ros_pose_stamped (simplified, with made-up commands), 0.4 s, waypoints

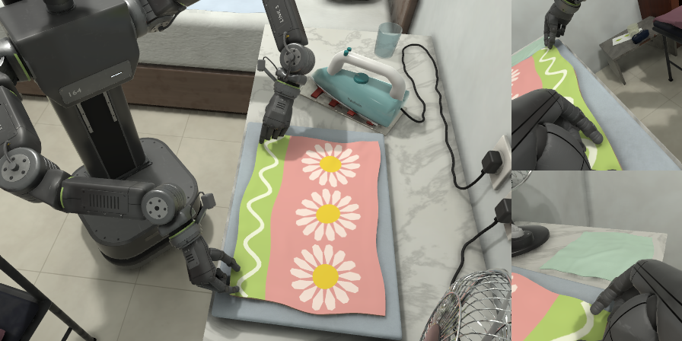R 765 -20 800, 45 55 -71, 78 -63 0, 17, tips 13 18 104, 13 60 106, 5 36 63, -8 34 56, -18 33 50. L 501 263 801, -20 -17 -97, -64 77 0, 17, tips 13 -18 104, 13 -60 106, 5 -36 63, -8 -34 56, -18 -33 50. Camera 1042 -182 1555, -48 37 -79, 61 79 0
right_pose: {position: {x: 0.7651, y: -0.0199, z: 0.8000}, orientation: {x: -0.833, y: -0.397, z: -0.347, w: 0.165}}
right_gripper: {position: 0.0172}
right_thumb: {thumb_x: 0.0127, thumb_y: 0.0183, thumb_z: 0.1043}
right_index: {index_x: 0.0130, index_y: 0.0599, index_z: 0.1055}
right_middle: {middle_x: 0.0051, middle_y: 0.0363, middle_z: 0.0628}
right_ring: {ring_x: -0.0085, ring_y: 0.0336, ring_z: 0.0556}
right_little: {little_x: -0.0180, little_y: 0.0327, little_z: 0.0502}
left_pose: {position: {x: 0.5009, y: 0.2627, z: 0.8011}, orientation: {x: 0.335, y: -0.933, z: 0.046, w: 0.123}}
left_gripper: {position: 0.0173}
left_thumb: {thumb_x: 0.0126, thumb_y: -0.0183, thumb_z: 0.1043}
left_index: {index_x: 0.0128, index_y: -0.0603, index_z: 0.1056}
left_middle: {middle_x: 0.0050, middle_y: -0.0361, middle_z: 0.0627}
left_ring: {ring_x: -0.0083, ring_y: -0.0337, ring_z: 0.0555}
left_little: {little_x: -0.0181, little_y: -0.0327, little_z: 0.0501}

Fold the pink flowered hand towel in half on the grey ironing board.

right_pose: {position: {x: 0.7640, y: -0.0204, z: 0.7888}, orientation: {x: -0.833, y: -0.398, z: -0.345, w: 0.167}}
right_gripper: {position: 0.0173}
right_thumb: {thumb_x: 0.0128, thumb_y: 0.0183, thumb_z: 0.1044}
right_index: {index_x: 0.0128, index_y: 0.0601, index_z: 0.1055}
right_ring: {ring_x: -0.0085, ring_y: 0.0337, ring_z: 0.0560}
right_little: {little_x: -0.0174, little_y: 0.0327, little_z: 0.0507}
left_pose: {position: {x: 0.5007, y: 0.2631, z: 0.7899}, orientation: {x: 0.336, y: -0.933, z: 0.046, w: 0.122}}
left_thumb: {thumb_x: 0.0128, thumb_y: -0.0183, thumb_z: 0.1044}
left_index: {index_x: 0.0126, index_y: -0.0605, index_z: 0.1056}
left_middle: {middle_x: 0.0049, middle_y: -0.0362, middle_z: 0.0629}
left_ring: {ring_x: -0.0085, ring_y: -0.0335, ring_z: 0.0556}
left_little: {little_x: -0.0177, little_y: -0.0326, little_z: 0.0509}
